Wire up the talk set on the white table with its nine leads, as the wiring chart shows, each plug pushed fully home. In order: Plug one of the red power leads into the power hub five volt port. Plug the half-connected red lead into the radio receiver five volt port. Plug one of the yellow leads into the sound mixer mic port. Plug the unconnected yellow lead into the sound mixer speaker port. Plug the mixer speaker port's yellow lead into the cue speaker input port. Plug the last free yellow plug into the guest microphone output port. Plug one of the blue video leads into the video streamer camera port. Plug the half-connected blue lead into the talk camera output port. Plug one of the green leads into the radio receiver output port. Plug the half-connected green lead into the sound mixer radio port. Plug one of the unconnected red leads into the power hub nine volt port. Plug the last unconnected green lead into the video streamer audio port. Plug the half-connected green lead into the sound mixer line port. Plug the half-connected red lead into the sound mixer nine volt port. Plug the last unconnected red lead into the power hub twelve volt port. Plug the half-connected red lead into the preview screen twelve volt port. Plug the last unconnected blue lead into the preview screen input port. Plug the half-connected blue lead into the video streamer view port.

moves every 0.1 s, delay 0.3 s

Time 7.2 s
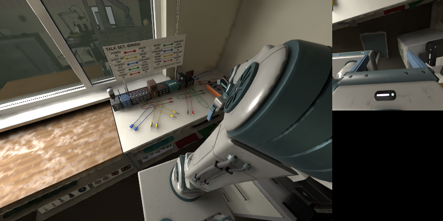C549 R568612340500600500595500531110e530519269

hold
B500500498
B500500491
B501500482
B501500471
B501500463
B502500454
R501500499 B502500447
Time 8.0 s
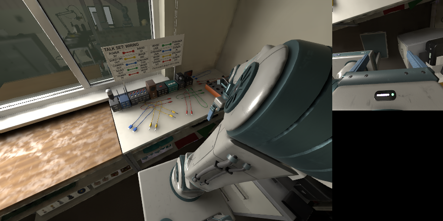C549 R568612340500600500595500532110e530519269

B502500440
B502500434
B503500428
B503500422
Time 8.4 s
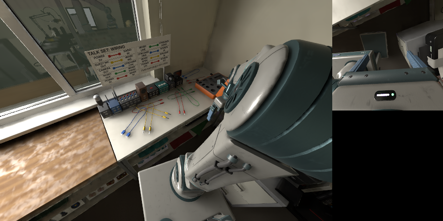C549 R568612340500600500595500532110e530519269

B503500418
B503500415
B503500413
B503500411
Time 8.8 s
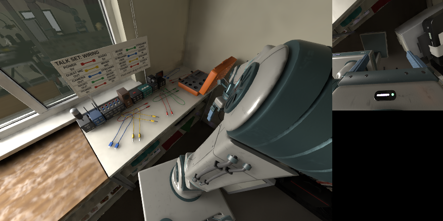C549 R568612340500600500595500531110e530519269

R501500500 B504500411
B504500412
B503500413
B503500416
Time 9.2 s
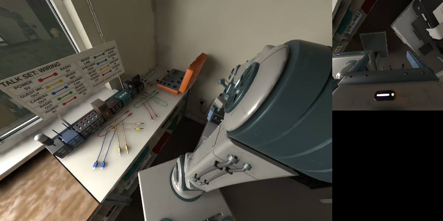C549 R568612340500600500595500532110e530519269

B503500420
B503500426
B502500431
B502500438
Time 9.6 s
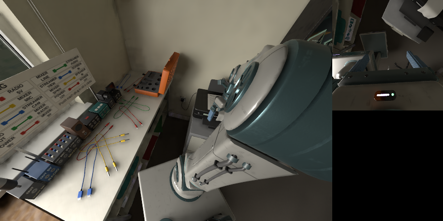C549 R569612340500600500595500531110e530519269

R499500500 B502500445
B502500453
B502500461
B502500469
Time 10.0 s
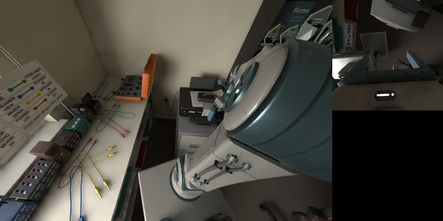C549 R569612340500600500595500532110e530519269

B501500479
B500500488
R499500500 B500500498
B502500507
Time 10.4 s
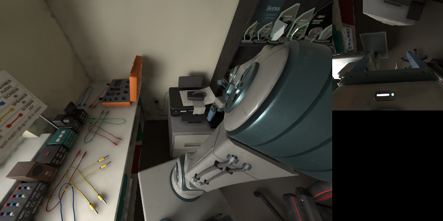C549 R568612340500600500595500532110e530519269

B505500517
B507500526
B509500535
B511500543
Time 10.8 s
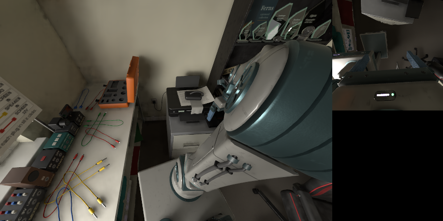C549 R568612340500600500595500532110e530519269

B514501551
R499500501 B516501557
B518501563
B519501568
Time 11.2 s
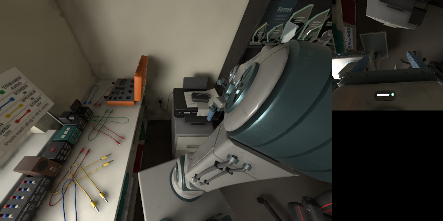C549 R568612340500600500595500532110e530519269

B521501575
B522502580
B523502583
B524502585
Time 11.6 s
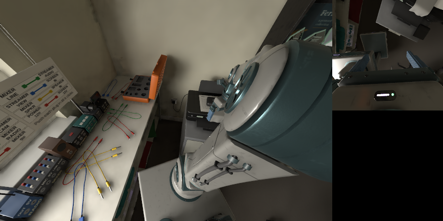C549 R568612340500600500595500532110e530519269

B524502585
B524502588
B524502588
B524502586
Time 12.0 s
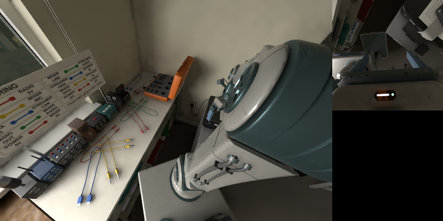C549 R568612340500600500595500532110e530519269

B524502584
B523502581
B522502577
B520502572
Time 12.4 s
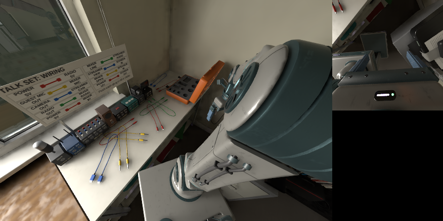C549 R568612340500600500595500532110e530519269

B518502566
B517501560
B515501553
B513501547
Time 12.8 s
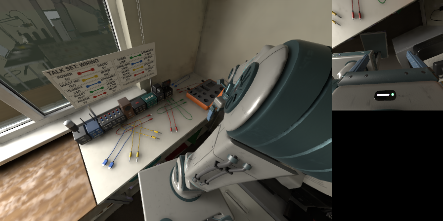C549 R568612340500600500595500532110e530519269

B510501540
B508501531
B506501521
R501500500 B504501512
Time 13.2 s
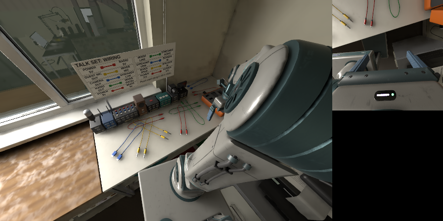C549 R568612340500600500595500532110e530519269

hold
hold
hold
hold
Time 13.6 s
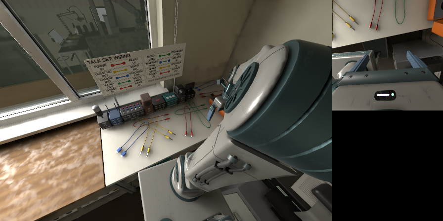C549 R568612340500600500595500532110e530519269

B500500500
R500502500
R500507500e500507500
R500514500e500515500
R500520500e500521499
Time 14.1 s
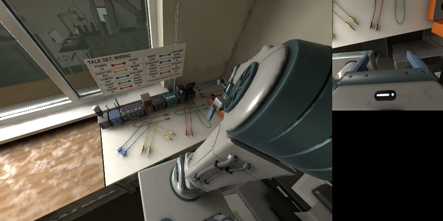C549 R568612340500600500595500531110e530519269

R500524500e500522501
R500527500e500522503
R500525500e500522502
R500524500e500522501
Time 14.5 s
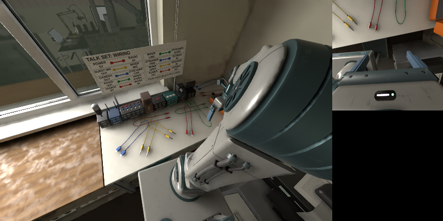C549 R568612340500600500595500531110e530519269

R500523500e500522500
R500521500e500522499
R500520500e500522499
R500521500e500522500
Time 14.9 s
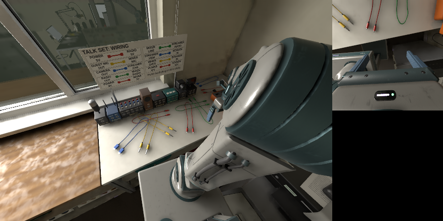C549 R568614340500600500595500531110e530519270

R500523500e500522500
R500522500e500522500
R500521500e500522500
R500521500e500522500
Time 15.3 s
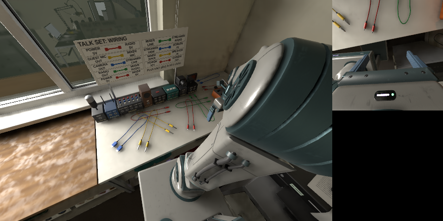C549 R568614340500600500595500531110e530519270

R500522500e500522500
R500522500e500522500
R500521500e500522500
R500519500e500522498
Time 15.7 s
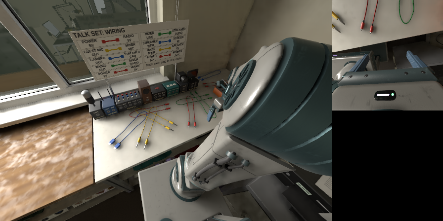C549 R568614340500600500595500532110e530519270

R500514500e500522496
R500508500e500514497
hold
hold
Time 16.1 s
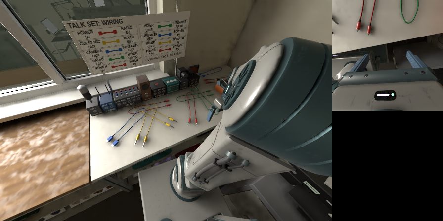C549 R568614340500600500595500531110e530519270

hold
hold
hold
R488501501501501500460
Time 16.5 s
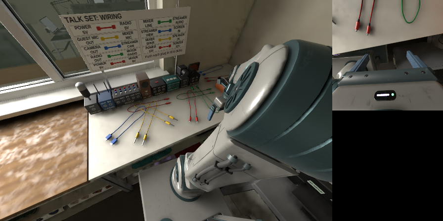C549 R568612340500600500595500532110e530519269

R475501503503502501460
R460502504504503501460
R452502506505503502460
R447502506506504502460
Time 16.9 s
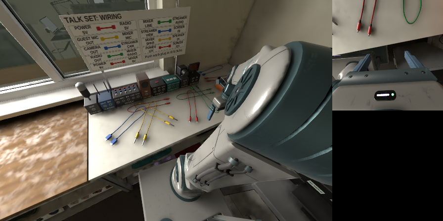C549 R565612341500600501595500531083e530519268

R447502506506504502476
R446502506506504502500
R446502506506504502500
R446502506507504502500
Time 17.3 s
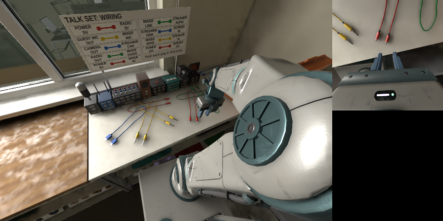C549 R546613343498600509597500526030e529520260

R446502506507504502500
R446502507506503502500
R446502507506503502500
R445502507506504502500
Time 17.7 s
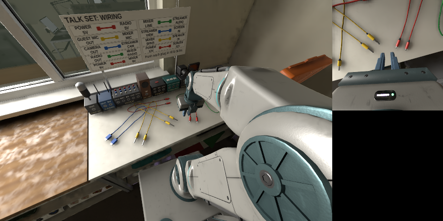C549 R524614345497598518598499520016e529521255

R445502507506504502500
R446502507506504502500
R446502507506503501500
R445501507507503501500
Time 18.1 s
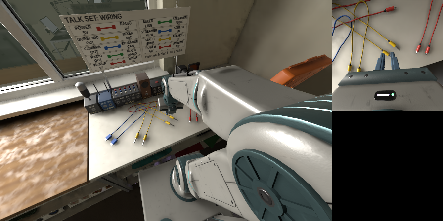C549 R501615348497597526599499515016e528521256

R445502507507504501500
R446502507506504502500
R445502507506503502500
R446502506506503501500
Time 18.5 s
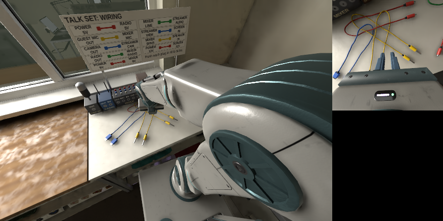C549 R479615350498594535600499510016e523519263

R448502505506503501500
R457502505505503501500
R468502504504503501500
R482501502
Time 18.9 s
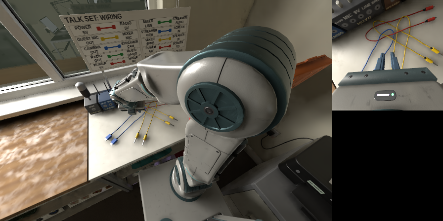C549 R457616353499590543600499504016e518519278

hold
hold
hold
hold
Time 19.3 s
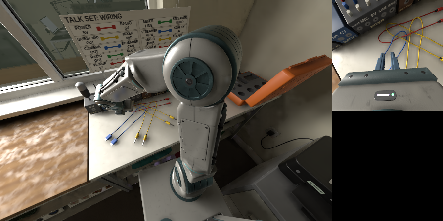C549 R446617354500588547600500501016e514520292

hold
R500500501497503500500
R500501503495507500500
R500502505492512500500
R500503505490515501500
